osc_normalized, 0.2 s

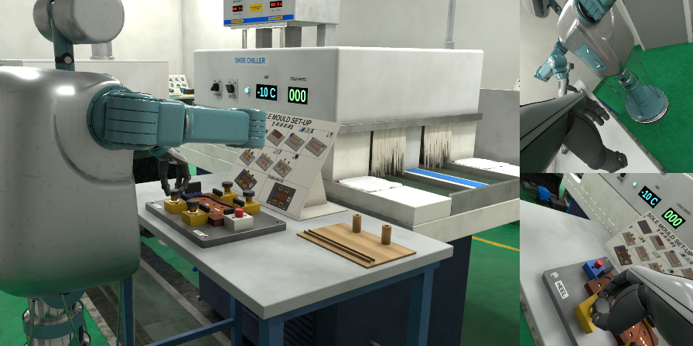R 393 56 84, -1 1 -100, 100 8 -1, 24, tips 15 27 124, 24 66 125, 7 66 125. L 419 423 152, 0 0 -100, 43 90 0, 64, tips 15 -7 124, 21 -87 126, 4 -86 125. Base. Camera -454 -997 442, 74 64 -23, 66 -75 1

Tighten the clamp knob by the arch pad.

[-0.005, 0.001, -0.001, -0.004, -0.001, -0.392, 0.48, -0.006, -0.044, 0.010, 0.003, 0.027, 0.005, 0.000, 0.030, 0.005, 0.000, 0.000, 0.000, 0.000, 0.000, 0.000, -0.35, 0.000, 0.000, 0.000, 0.000, 0.000, 0.000, 0.000, 0.000, 0.000, 0.000, 0.000, 0.000]
